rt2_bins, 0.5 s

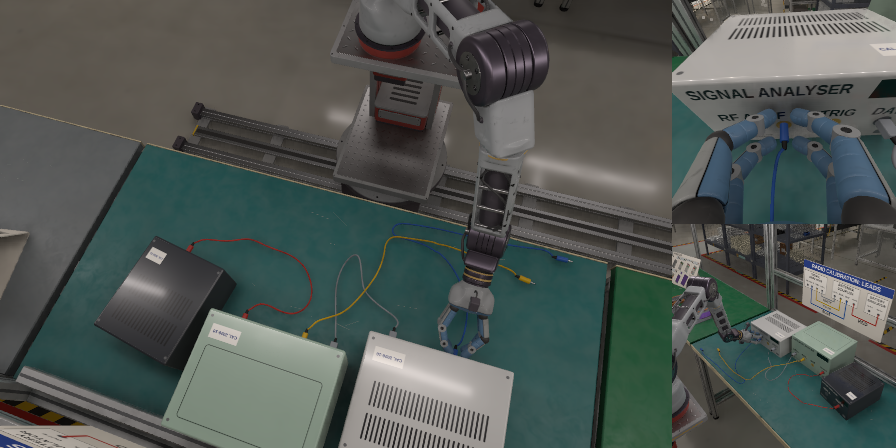R 849 340 74, 86 1 -51, 0 -100 -1, 14, tips 18 -15 146, 18 15 146, -18 17 147, -18 -17 147. Base. Camera 1059 192 1092, -37 -17 -91, -31 95 -6

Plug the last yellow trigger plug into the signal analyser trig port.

0 88 138 154 128 128 168 202 128 123 128 128 132 128 128 132 128 128 124 128 128 128 128
